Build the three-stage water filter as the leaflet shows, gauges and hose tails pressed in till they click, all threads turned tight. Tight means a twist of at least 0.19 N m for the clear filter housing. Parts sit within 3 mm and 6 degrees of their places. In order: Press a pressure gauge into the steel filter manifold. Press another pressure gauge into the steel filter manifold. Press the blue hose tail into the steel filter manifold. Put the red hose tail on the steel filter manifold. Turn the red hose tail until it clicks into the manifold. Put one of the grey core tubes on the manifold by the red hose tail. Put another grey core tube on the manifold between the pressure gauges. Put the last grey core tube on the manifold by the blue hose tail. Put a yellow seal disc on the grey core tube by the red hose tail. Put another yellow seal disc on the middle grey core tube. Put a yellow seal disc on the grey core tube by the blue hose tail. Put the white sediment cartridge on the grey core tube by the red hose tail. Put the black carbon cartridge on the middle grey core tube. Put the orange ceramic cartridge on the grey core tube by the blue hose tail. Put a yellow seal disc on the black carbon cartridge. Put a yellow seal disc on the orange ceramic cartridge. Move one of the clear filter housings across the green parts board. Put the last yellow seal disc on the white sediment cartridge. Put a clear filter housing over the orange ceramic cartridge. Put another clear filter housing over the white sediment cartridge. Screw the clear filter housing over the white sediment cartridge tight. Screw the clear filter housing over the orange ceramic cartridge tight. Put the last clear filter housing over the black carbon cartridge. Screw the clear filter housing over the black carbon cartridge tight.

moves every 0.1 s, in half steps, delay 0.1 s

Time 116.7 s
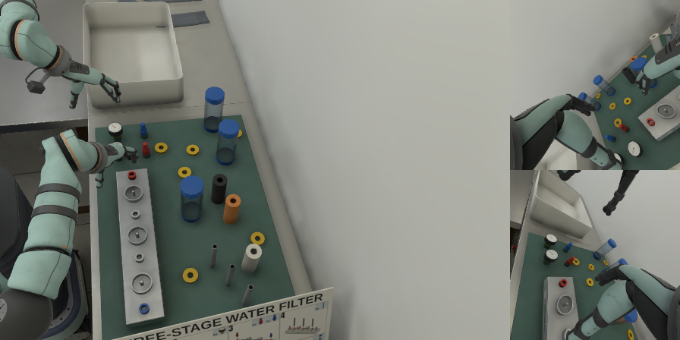C553 R447697384500600500556500583081t513490603i518589604m503590605e434660290 L432674416500600500407500464081t513510603i518411604m503410605e373639473

hold
R496494501
hold
R496494501
hold
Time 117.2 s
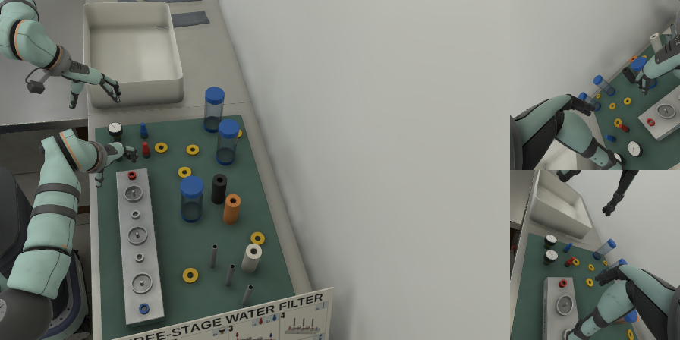C553 R447697384500600500556500583081t513490603i518589604m503590605e434660290 L432674416500600500407500464081t513510603i518411604m503410605e373639473

hold
R496496503 L498496502
R493494517t500506501i500494501m500494500 L506488513
R488496537t500511501i500489501m500488500 L516482532
R482510560t500511501i500488501m500488500 L525484561
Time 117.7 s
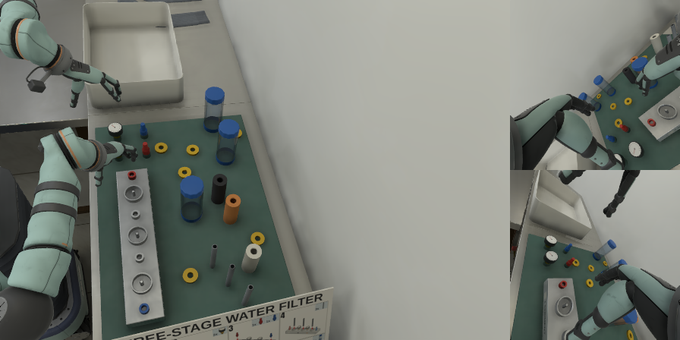C553 R446696385500600500556500583081t513491604i518588605m503589605e435659292 L433673417500600500407500464081t513510603i518411604m503410605e373639473

R475528577t500512500i500489500m500488500 L528490582
R472544586t500505500i500498500m500499500 L524498593
R474552586502500500500t501521499i500487500m500493500 L516502593
R473558582t500503500i500497500m500496500 L509508576
R473560578t500513499i500493499m500495499 L503510552
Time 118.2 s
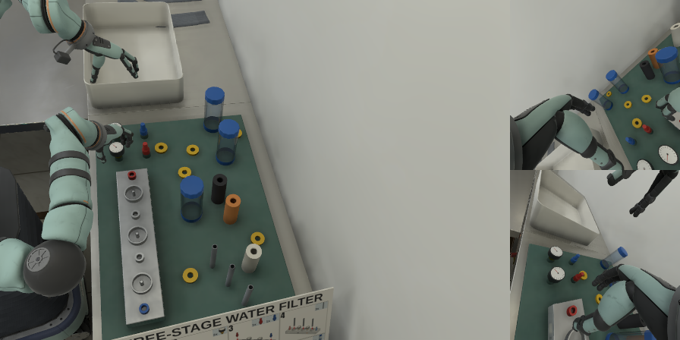C553 R440707408500600499557501582049t513511605i518571606m503574605e443664318 L440672441500600499407500464081t513510603i518411604m503410605e367648485

R476554573t500495500i500502500m500498500 L498506527
R479550565
R485542543
R492532524i500501500
R495518509
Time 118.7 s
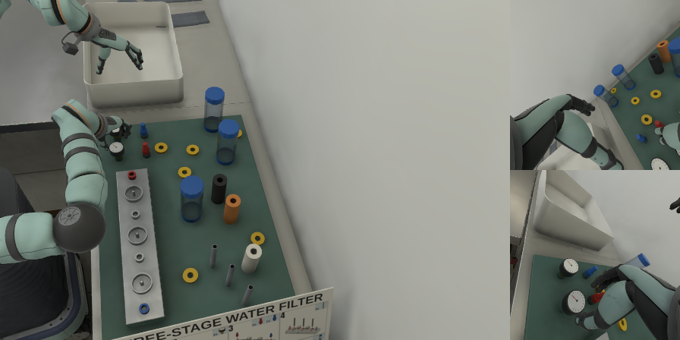C553 R435720424500600500557501582048t513510605i518570606m504571605e444670333 L441674447500600500407500464081t513510603i518411604m503410605e366649487

hold
hold
hold
hold
hold
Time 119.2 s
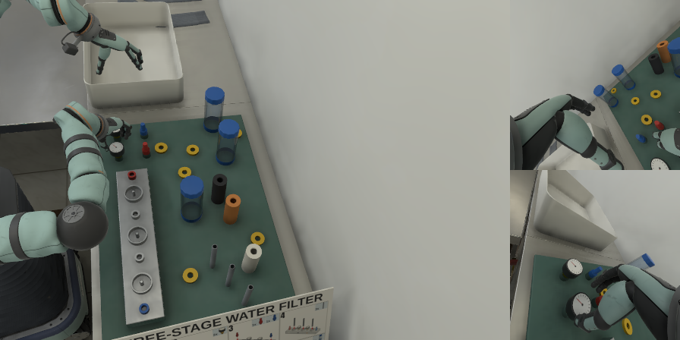C553 R434723426500600500557500582049t513509605i518571606m504571605e444672335 L441674446500600500407500464081t513510603i518411604m503410605e366649487

R501496496 L497494496
hold
hold
hold
R498514498
